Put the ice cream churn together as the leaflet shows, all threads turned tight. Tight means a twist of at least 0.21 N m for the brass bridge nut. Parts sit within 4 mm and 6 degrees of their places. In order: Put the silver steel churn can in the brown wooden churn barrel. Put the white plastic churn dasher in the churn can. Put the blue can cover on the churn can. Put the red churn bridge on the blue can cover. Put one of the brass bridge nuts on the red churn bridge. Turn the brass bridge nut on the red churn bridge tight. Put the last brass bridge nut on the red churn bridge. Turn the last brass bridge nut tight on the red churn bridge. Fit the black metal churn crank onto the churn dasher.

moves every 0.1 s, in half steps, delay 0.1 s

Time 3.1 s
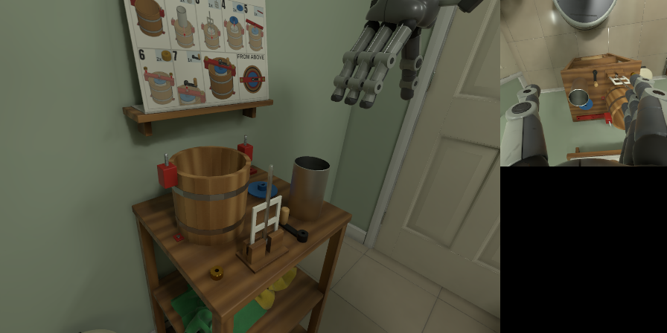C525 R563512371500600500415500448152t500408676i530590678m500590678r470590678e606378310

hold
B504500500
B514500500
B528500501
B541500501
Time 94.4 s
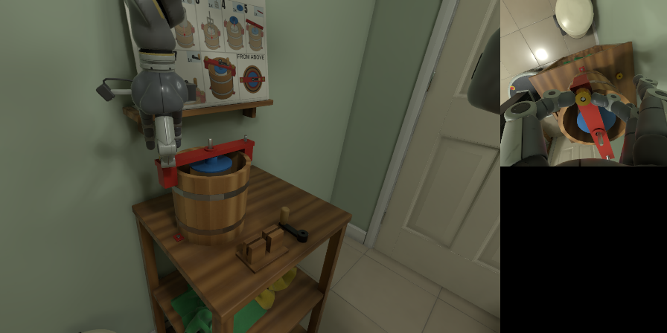C525 R458552371499600504484496599023t500475657i530595676m500521660r470596676e514420316

R498498498500554500500t500499500m500501500
R498500500500508500500t500498500m500502500
R500500500500462500500t500496500m500503499
R502500500500426500500t500495500m500504499
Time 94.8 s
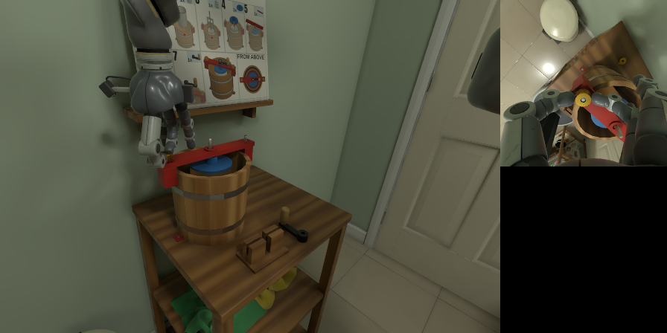C525 R457552370500600505499495600027t500473657i530595676m500523660r470596676e513422314

R502500500500404500500t500497500i500514492m500504499r500514492e512476537
R500500500500398500500i500520489m500503500r500517490
R500500500500396500500i500520488r500516490
R500498502500396500500t500500501i500516489r500516489
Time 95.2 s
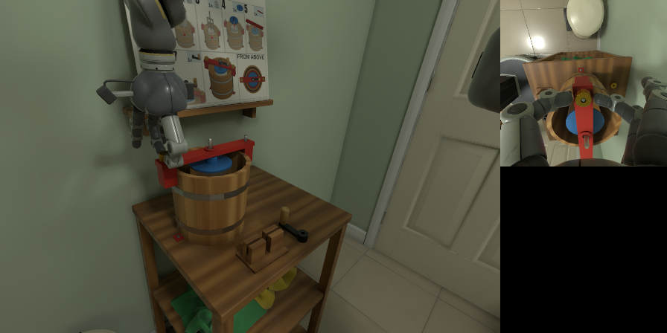C525 R457552370497600504433495574034t500470657i530610668m500527660r470609669e516416322

R502498502500398500500i500510492r500512491
R502500500500398500500i500506495r500509493
R500500498500396498500i500503497
R500500500500396498500i500502498r500504496
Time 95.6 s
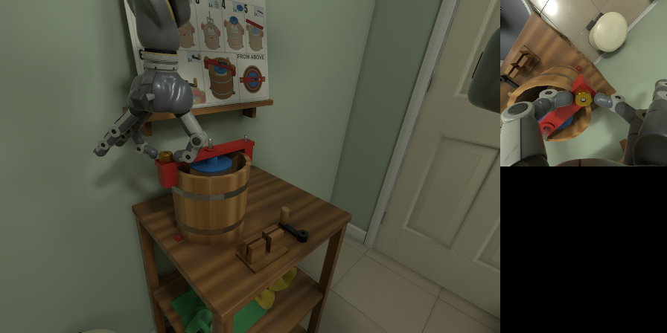C525 R457552370495600501400495503035t500470658i530623659m500528660r470622660e520412334

R500500500498398500500r500502498e515500547
R500500500498398500500r500502498
R502500500500396500500r500504497
R502500500500398500500
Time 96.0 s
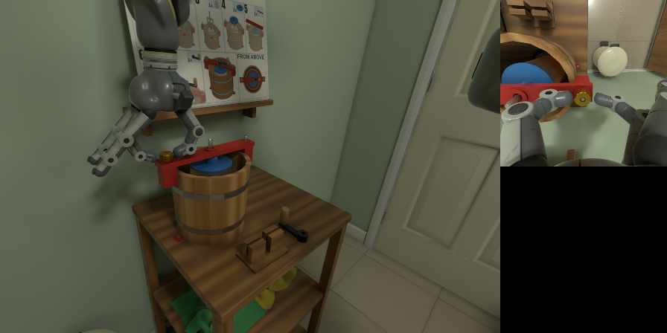C525 R457552370497600497436496423034t500470658i530624657m500528660r470623659e524412347

R500500500500398500500r500502498
R500500500500396500500
R500500502500396500500t500504500m500496501e507512531
R500500502500398500500t500505500
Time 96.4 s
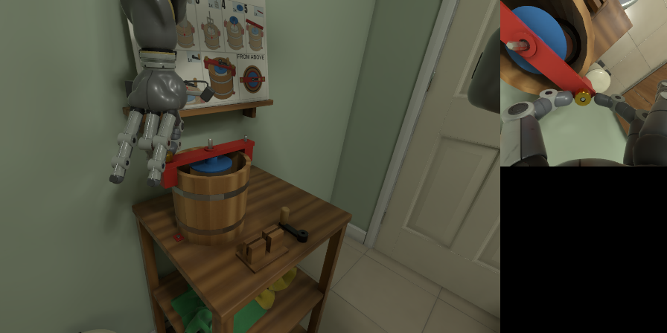C525 R458552370500600496501496400034t500470658i530624657m500528660r470625656e526414354

R500500500500402500500t500505500m500495500
R500500500500420500500m500495500
R502500500500442498500t500503500m500495500
R502500500500470500500t500499499m500498499r500499501
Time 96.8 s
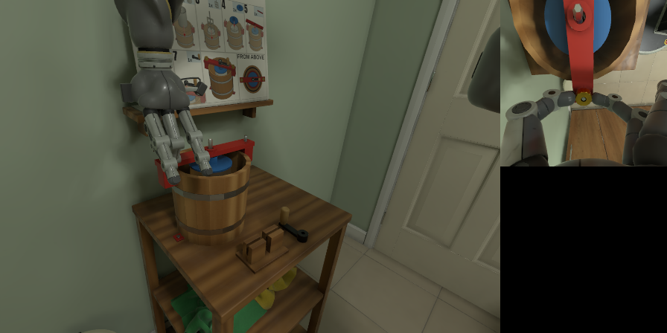C525 R458552370503600497567496426024t500475658i530624657m500522661r470625657e528417360

Rt500501498i500496504m500495497r500495504
R500500500t500503497i500493506m500492495r500493506
Ri500493506r500493506
R500498500500504500500t500505498i500492506m500491496r500492506
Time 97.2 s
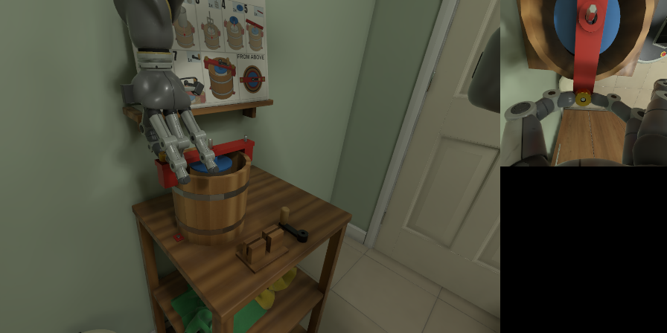C525 R458552370503600497570496428023t500475657i530620661m500521659r470620661e528417360

R500498500500522500500i500492506m500492497r500492506
R498498500500546498500i500492506r500492506
R498498500500574500500i500492505m500492497r500492505e492492479
R500498500500594500500i500492505r500492505
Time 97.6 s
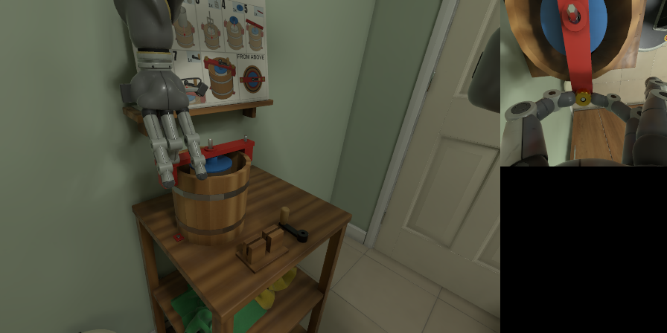C525 R458552370502600496541496409022t500475657i530609669m500521660r470609669e527416358

R500496500500602500500i500493504r500493504
R500498500500604500500i500493504r500493504
R500498500500604500500e490488463
R500498500500604500500
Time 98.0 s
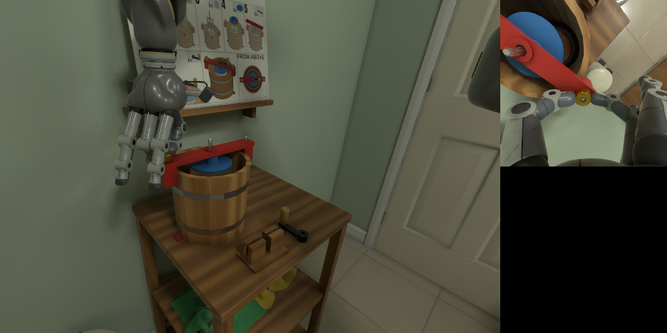C525 R457552370499600496473496404022t500475657i530601674m500521660r470601674e526414353

R500498500500602500500i500497501r500497501
R500498500500602500500
R500498500500604500500i500498501r500497501e485496449
R500498500500604500500i500497501r500497501
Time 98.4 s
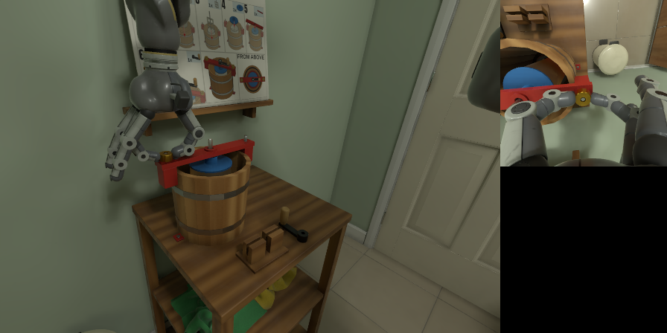C525 R457552370496600497412495452022t500475657i530598675m500521660r470597675e523412345

R500498500502602500500
R500498500502604500500
R500498500500604500500
R500498500500602500500
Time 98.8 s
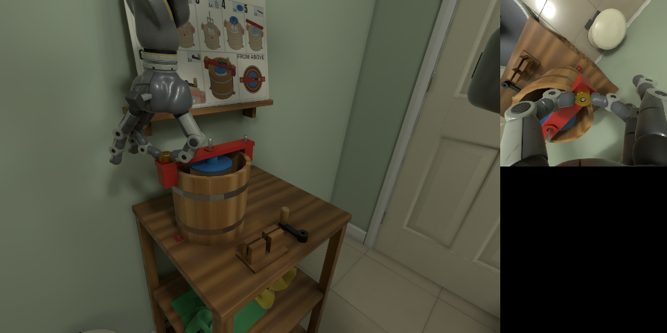C525 R457552370496600502405495531022t500475657i530595676m500521660r470595676e520413333

R500498500500602500500e482518439
R500498498500604500500
R500498498502604500500
R500498500502600500500t500504499m500494497
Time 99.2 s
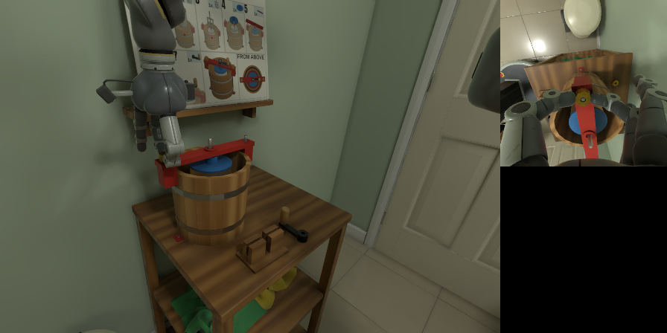C525 R457552370498600504456496590022t500475657i530595676m500521660r470595676e516417321

R500498500500580500500t500501500m500498499
R500498498500552500500t500499500m500501500
R500498500500508500500t500498500m500502500
R500500500500464500500t500496499m500503499
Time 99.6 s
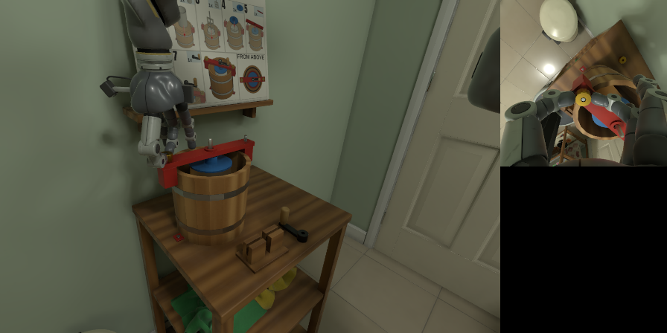C525 R457552370500600505503495600026t500474658i530595676m500523661r470595676e513421314

R502500500500426500500t500495499m500503499
R502500500500404498500t500497500i500514492m500505500r500514493
R502498502500396500500i500517491r500520489e514476543
R500500500500396500500i500517490m500502500r500519488
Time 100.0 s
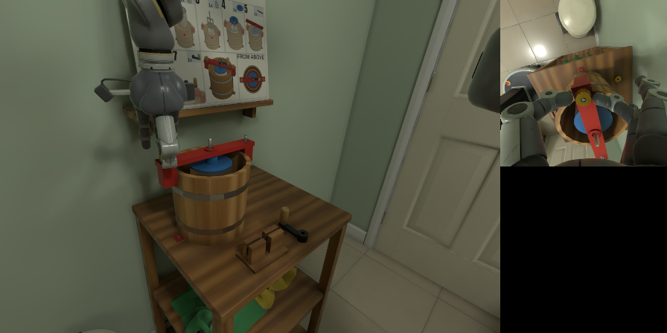C525 R457552370498600504449495586033t500470657i530602672m500527660r470603673e515418320

R500500500500396500500i500514490r500515489
R500500500500396500500i500513490r500511492
R502500500500398500500r500507494
R500498500500398500500r500504497
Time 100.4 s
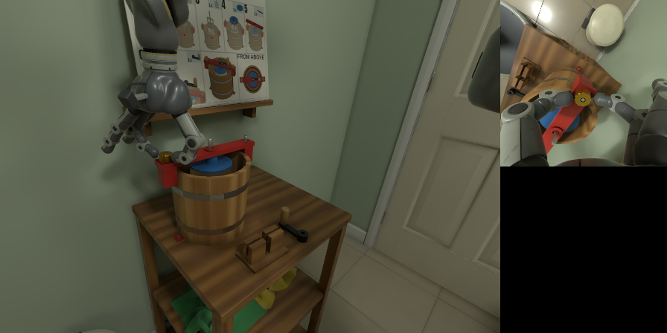C525 R457552370495600502403495522035t500470658i530621660m500528660r470622659e519413331

R500498500500396500500i500502498
R500500502498396498500
R500500502498398498500i500501499
R502500500500398500500e512504539
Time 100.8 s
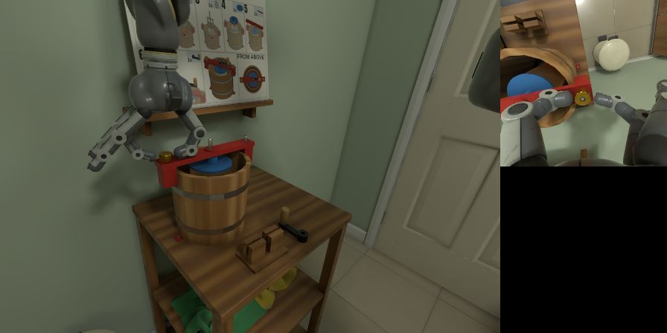C525 R457552370496600498416496445035t500470658i530624657m500528660r470625657e523412343

R502500498500398500500
R500500498500398500500
R500500502498398500500
R502500502498398500500t500504500m500496500
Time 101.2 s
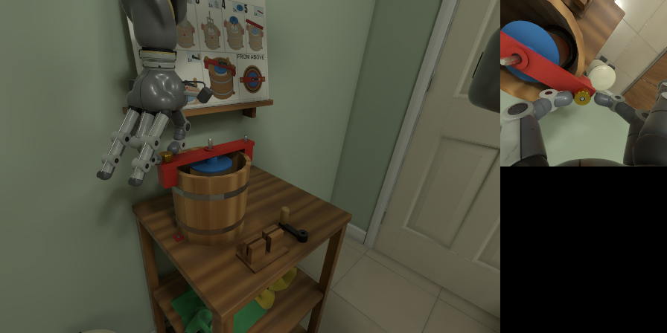C525 R457552370499600496481496402035t500470658i530624657m500528660r470625657e526413351

R500500500500396500500t500505500m500495500e506512525
R500500500500400500500m500495500
R500500500500420500500t500503500m500495500
R500500502500444500500t500498500m500499500
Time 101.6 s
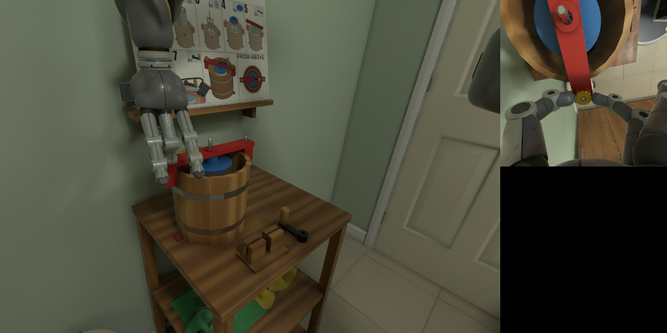C525 R457552370503600496555495416026t500474658i530624657m500523660r470625657e528416358

R502500500500470500500t500500499i500498502m500497498r500499501
R500500500t500502498i500494505m500493496r500495504
Rt500504498i500493506m500492496r500492507
Ri500492506r500493506
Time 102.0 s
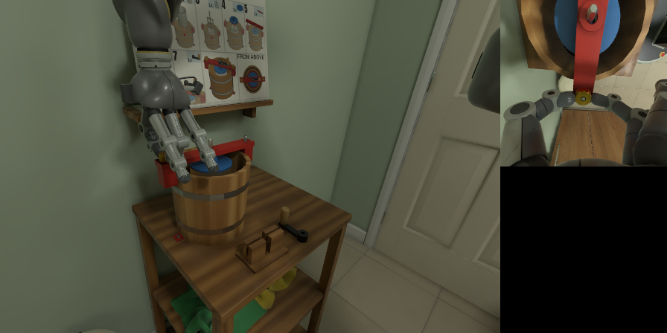C525 R458552370503600497570495429024t500474657i530621660m500522659r470621660e528417360

R500498502500504500500t500505499i500492506m500491497r500492506
R500498502500522500500i500492506r500491506
R500498502500546500500i500492505r500493505
R500500500500574500500i500492505r500492505
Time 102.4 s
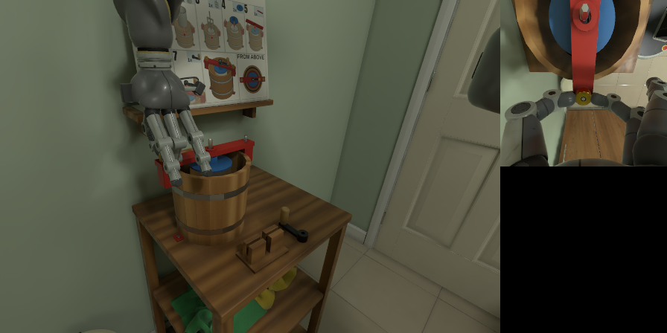C525 R458552370503600496561495421023t500475657i530611667m500521660r470611668e528417360

R500500500500596500500i500492505r500492505
R500498500500604500500i500492505r500494503e491486467
R500500500500604500500i500491504r500495502
R500500500500602500500i500494503r500496502
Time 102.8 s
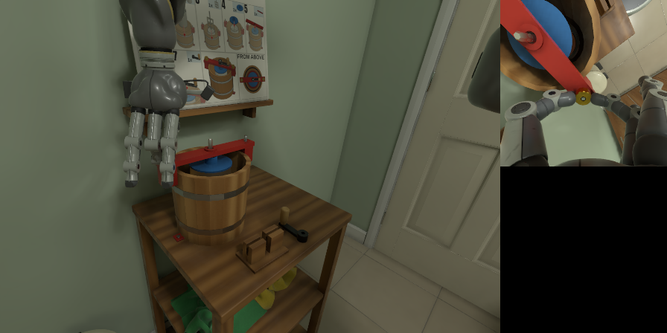C525 R457552370500600496493496400022t500475657i530601673m500521660r470602673e527414355

R500498500500602500500i500495502r500495502
R500498500500604500500r500495502
R502500500500604500500e485494451
R502500500500604500500
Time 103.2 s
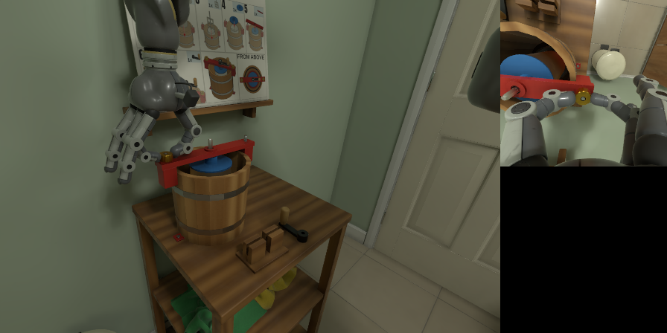C525 R457552370496600497417495444022t500475657i530595676m500521660r470596676e523412344

R500498500500604500500
R500500500500604500500
R500500498500602500500
R500498498500602500500
